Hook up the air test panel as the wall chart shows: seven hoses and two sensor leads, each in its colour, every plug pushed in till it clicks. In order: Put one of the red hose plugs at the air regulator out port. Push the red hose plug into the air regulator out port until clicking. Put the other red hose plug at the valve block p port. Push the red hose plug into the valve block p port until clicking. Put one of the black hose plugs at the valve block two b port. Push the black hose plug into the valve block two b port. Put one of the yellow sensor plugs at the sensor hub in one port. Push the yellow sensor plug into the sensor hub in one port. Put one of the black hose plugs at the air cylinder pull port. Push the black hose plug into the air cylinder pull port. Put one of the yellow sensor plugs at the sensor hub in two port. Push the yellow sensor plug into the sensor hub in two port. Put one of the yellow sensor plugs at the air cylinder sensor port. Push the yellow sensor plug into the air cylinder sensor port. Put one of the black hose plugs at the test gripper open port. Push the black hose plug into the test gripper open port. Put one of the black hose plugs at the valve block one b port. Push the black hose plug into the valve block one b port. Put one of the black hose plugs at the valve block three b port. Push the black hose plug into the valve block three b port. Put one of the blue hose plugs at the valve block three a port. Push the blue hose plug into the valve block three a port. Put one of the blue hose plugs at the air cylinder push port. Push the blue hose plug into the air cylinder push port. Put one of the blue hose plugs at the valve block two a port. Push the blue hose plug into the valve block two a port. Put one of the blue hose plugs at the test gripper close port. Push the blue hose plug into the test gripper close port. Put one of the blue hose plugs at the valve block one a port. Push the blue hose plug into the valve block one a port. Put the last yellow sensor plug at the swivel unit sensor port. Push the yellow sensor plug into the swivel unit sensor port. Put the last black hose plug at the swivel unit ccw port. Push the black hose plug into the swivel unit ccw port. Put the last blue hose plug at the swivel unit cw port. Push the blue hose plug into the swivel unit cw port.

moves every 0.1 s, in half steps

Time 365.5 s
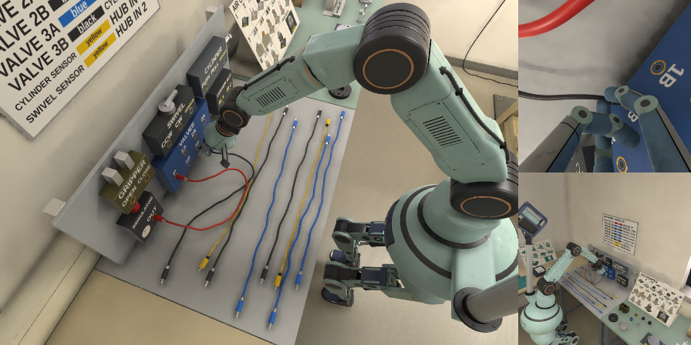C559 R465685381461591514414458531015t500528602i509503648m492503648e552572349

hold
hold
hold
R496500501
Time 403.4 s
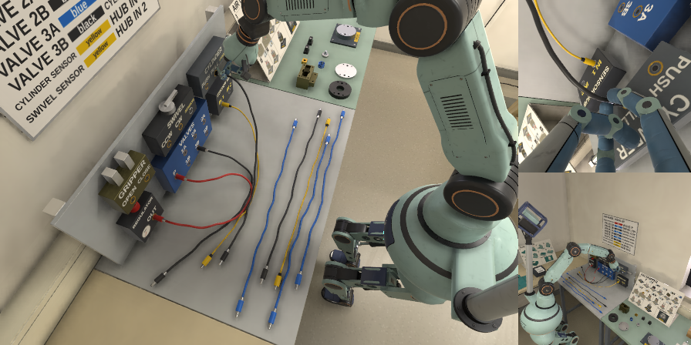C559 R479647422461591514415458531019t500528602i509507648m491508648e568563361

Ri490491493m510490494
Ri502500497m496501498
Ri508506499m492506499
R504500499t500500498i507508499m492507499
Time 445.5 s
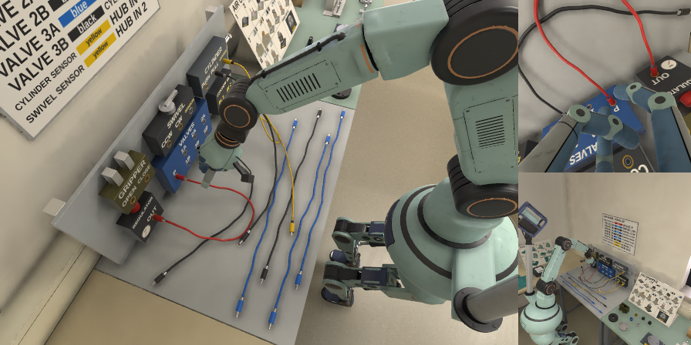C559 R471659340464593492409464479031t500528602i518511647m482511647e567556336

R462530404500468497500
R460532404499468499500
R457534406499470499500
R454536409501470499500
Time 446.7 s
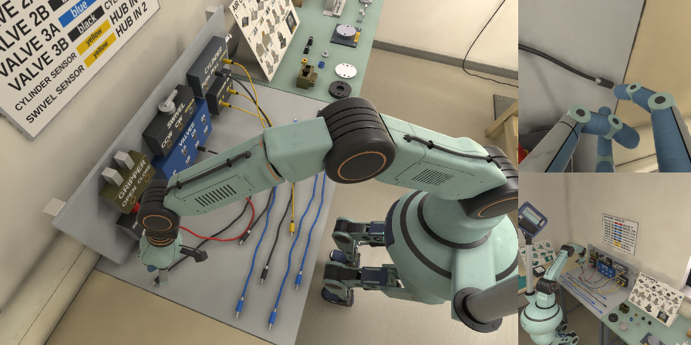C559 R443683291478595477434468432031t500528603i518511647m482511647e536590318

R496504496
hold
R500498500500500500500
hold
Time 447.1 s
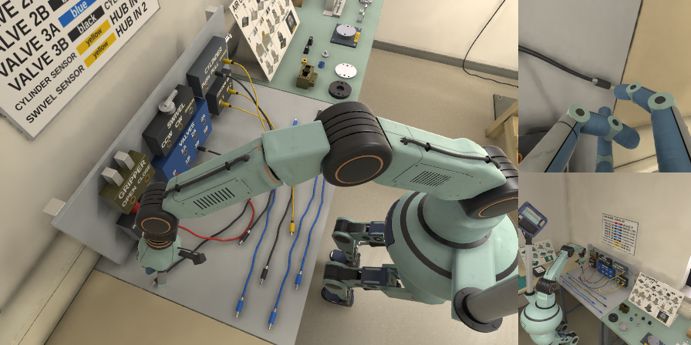C559 R443683291478595477434468432031t500528602i518511647m482511647e536591318

hold
R500516503500502500500
R498532504
R498542504500502500500
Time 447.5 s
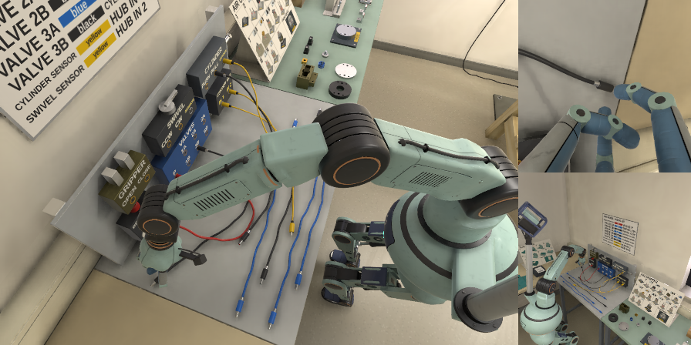C559 R443686291478595477434468433031t500528602i518511647m482511647e535592318

R499540501
R500532500
R500522500
R501516501
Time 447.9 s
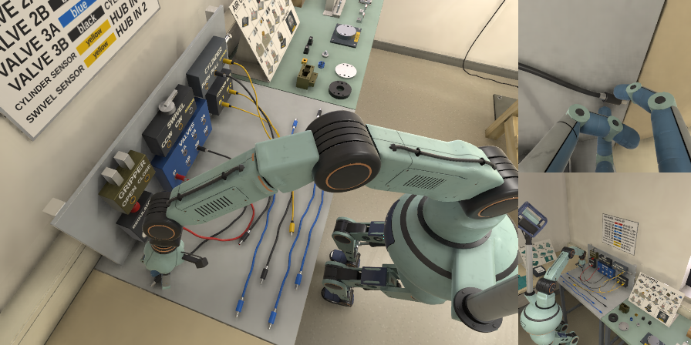C559 R442693291477595477433468433031t500528602i518511647m482511647e534596318

R500510500
hold
hold
hold
R500498500
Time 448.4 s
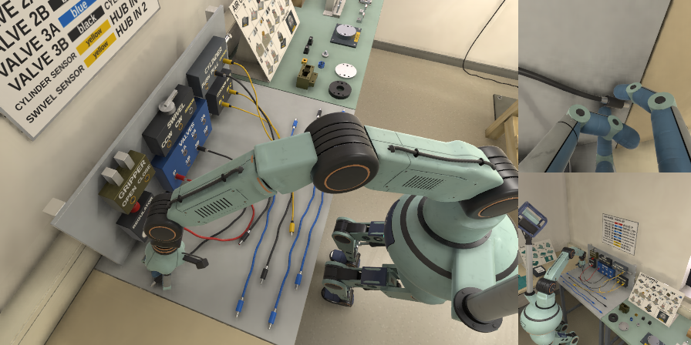C559 R442695291477595477433468433031t500528602i518511647m482511647e533596318

hold
hold
hold
hold
Ri488493497m513493497
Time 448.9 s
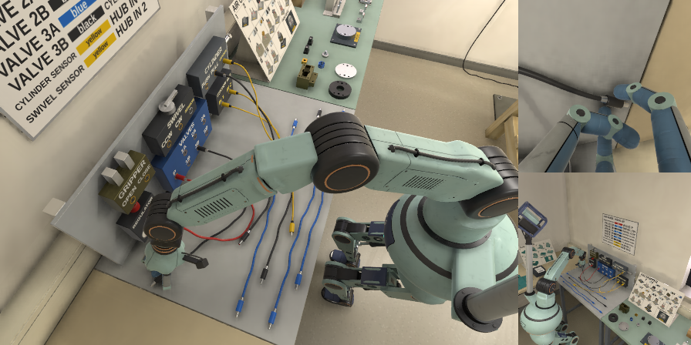C559 R442694291477595477433468433031t500528602i518511647m482511647e533596318

Ri482490490m518490490
Ri483490490m518490490
Ri482491488m517491488
Ri481495488m519495488
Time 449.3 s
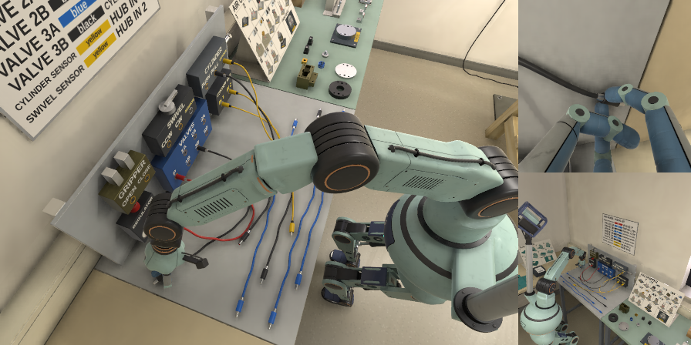C559 R442694291477595477433468433018t500528602i512503643m489502643e533596318

Ri480497488m520498488
Ri481499489
Rt500500498i481498489
hold
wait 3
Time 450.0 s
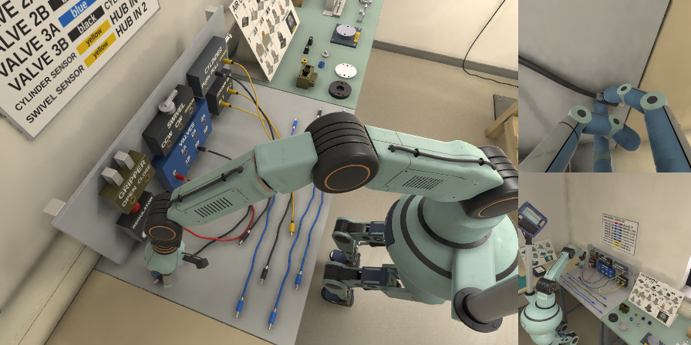C559 R442694291477595477433468433018t500528600i511501642m489500643e533596318

R523492504
R545484504500502500500
R563476507500514500500
R576474506500526500500
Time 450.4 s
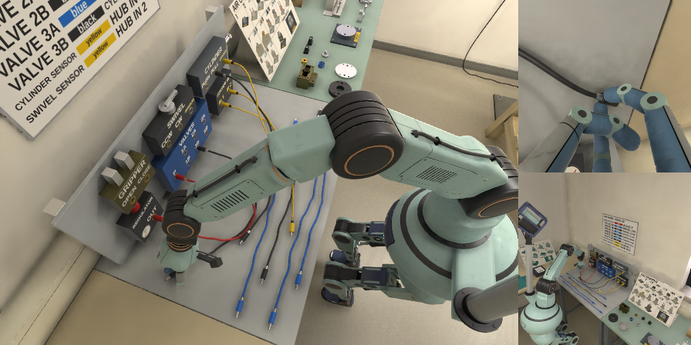C559 R453691293475595479429467438018t500528601i511501642m489500643e538586319

R583470507500532500500
R585466509500536500500
R582460509500536497500
R577452510500536497500
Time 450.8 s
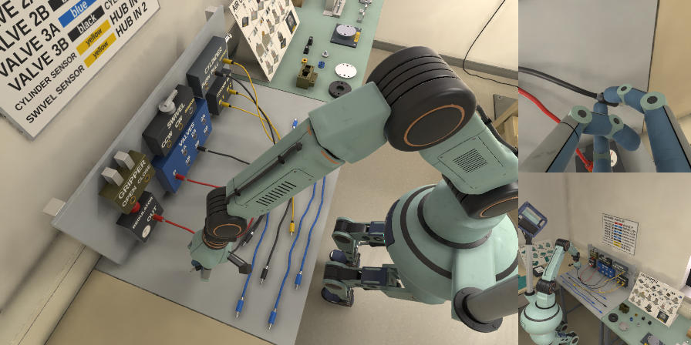C559 R471683295470594486415467459018t500528600i511501642m489500643e551569319

R562438514500538497500
R542426516501538499500
R509418516501536499500
R480418516501536499500
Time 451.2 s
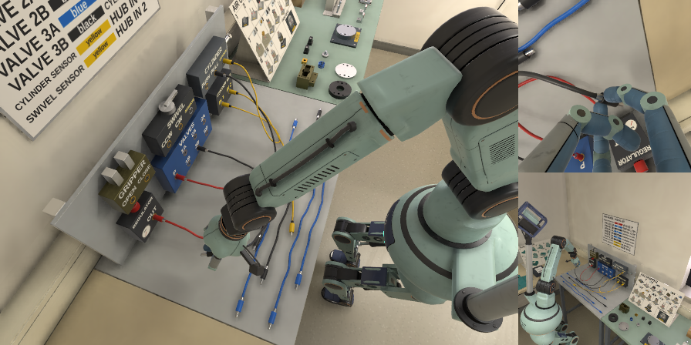C559 R477667298468594494407467484018t500528600i511501642m489500643e564557321

R456422517501538499500
R444428519500538500500
R435440525500536500500
R431450531500536500500
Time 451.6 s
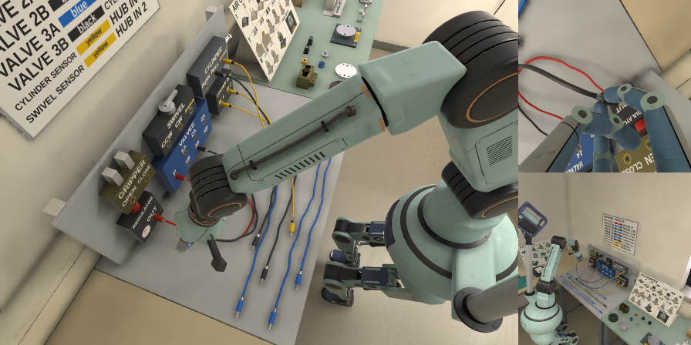C559 R465652303468595503406468510018t500528601i511501642m489500643e563558320

R428462540500536500500
R425472545500536500500
R429486547501526501500
R438496544501514501500
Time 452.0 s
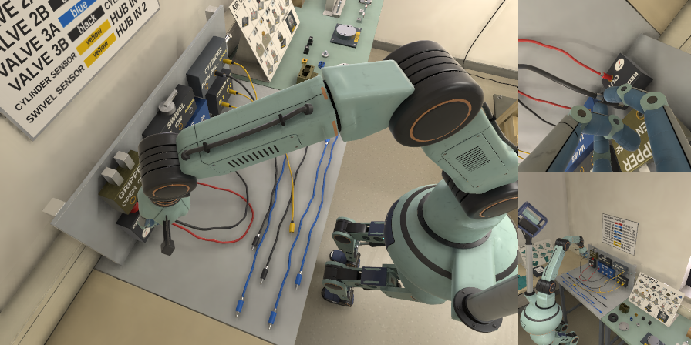C559 R449647313470595510410468531018t500528600i511501642m489500643e553567320

R453500535
R467500526
R483500514501500501500
hold
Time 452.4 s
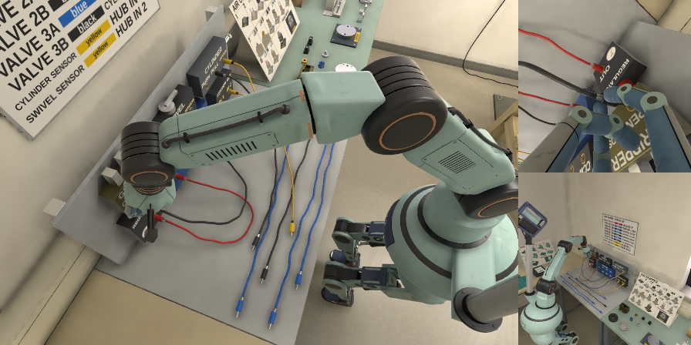C559 R443647317470595511411468532018t500528601i511501642m489500643e547573321

hold
R500498500
hold
R497500500500496500500
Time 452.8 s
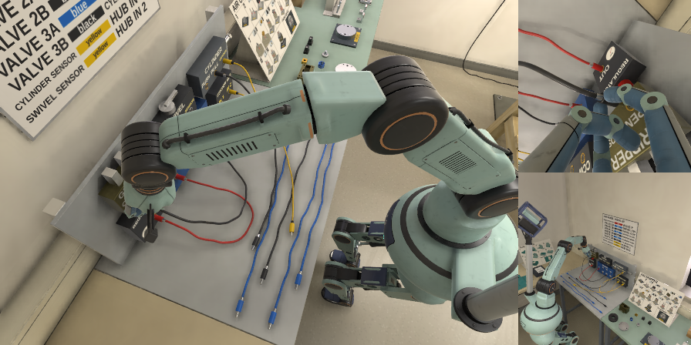C559 R443647317470595511411468531018t500528600i511501642m489500643e547573321

R496500501500492500500
R496500501500492500500
R497500500500494500500
hold
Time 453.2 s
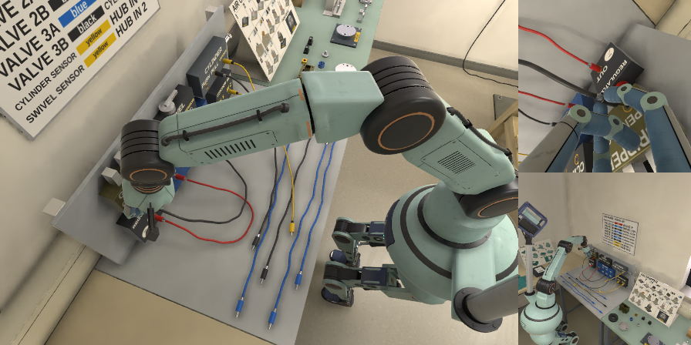C559 R442647317469595509409468527018t500528600i511501642m489500643e547574322

hold
R499498501
R494498503
R491500503
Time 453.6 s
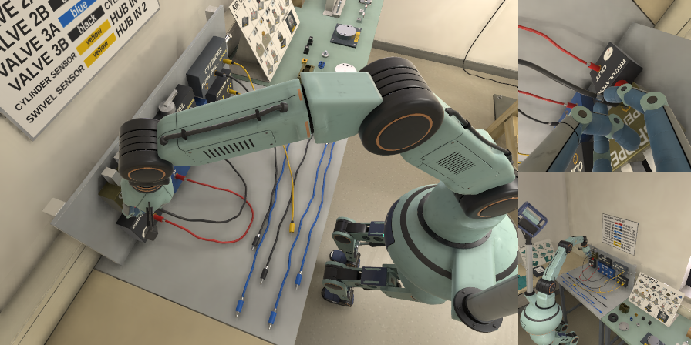C559 R441647318469595509409468527018t500528601i511501642m489500643e546574322

R490500504
R490500504
R490500504
R490500504
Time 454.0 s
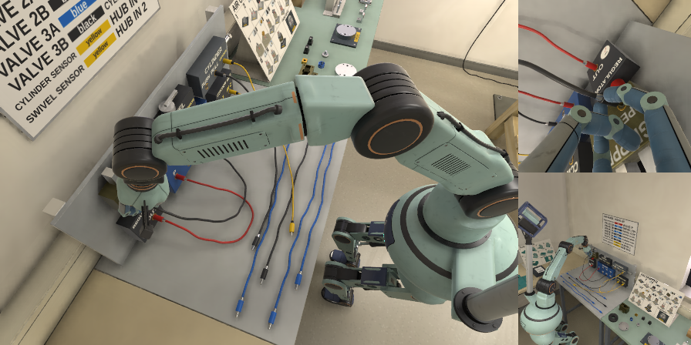C559 R439647318469595509409468527018t500528600i511501642m489500642e544577322

R490500504501500504500
R490500504501500507500
R491500503503500509500
R494502503504500510500
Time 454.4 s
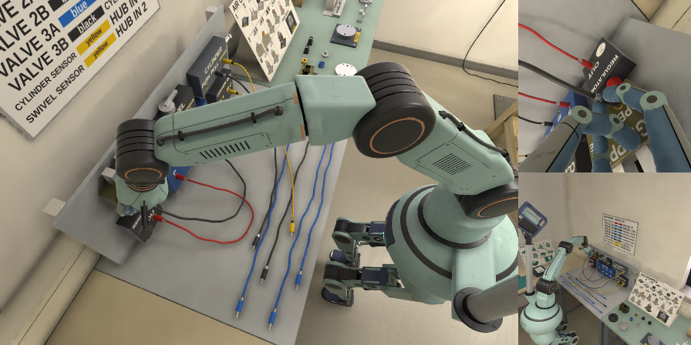C559 R438647319465593511411463526018t500528601i512499642m489499642e545576322

R499500501504500510500
R504500499503500509500
R504500499
R504498499500500503500
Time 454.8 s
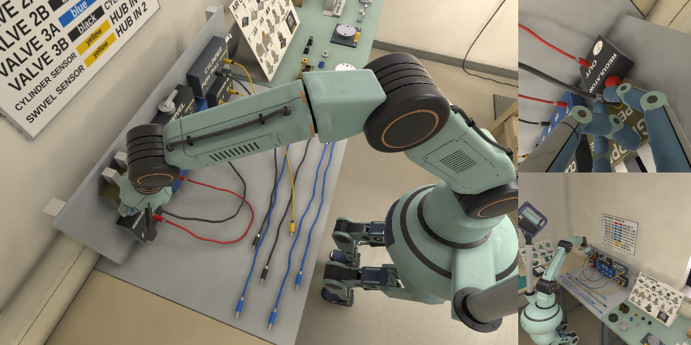C559 R438647319461591512413459526018t500528600i512500642m489499642e547573322

hold
hold
Rt500500502i489500494m511500494
Ri508505499m492505499
hold
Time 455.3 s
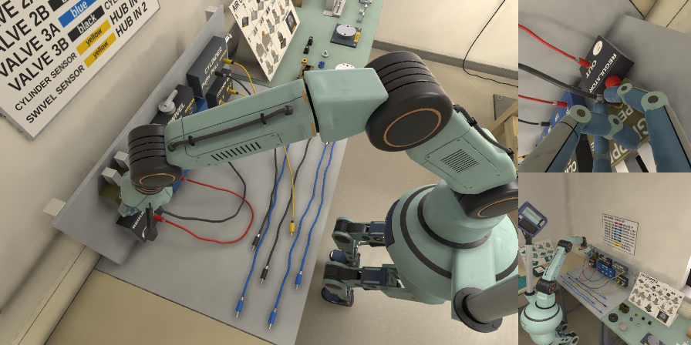C559 R438647319460591512413458526019t500528602i512502642m488501642e548572322

R500500500i509504498m491504498
Rt500500499i507505502m492506502
Rt500500498i501504504m498505504
Ri496502503m503503503
